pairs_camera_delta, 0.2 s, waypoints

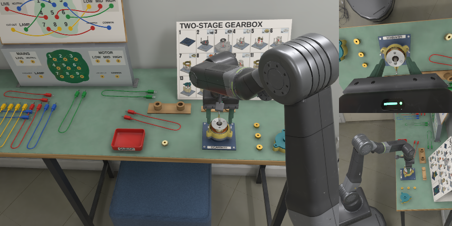R 170 23 1048, 8 70 71, -99 0 11, 60. Base. Camera 861, -8 -70 -71

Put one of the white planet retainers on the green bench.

position x=+0 y=+4 z=+4 rotation rx=+0.5 ry=+0.2 rz=+0.4 grip=-3 | base forward=+1 left=+0 turn_left=+0.0
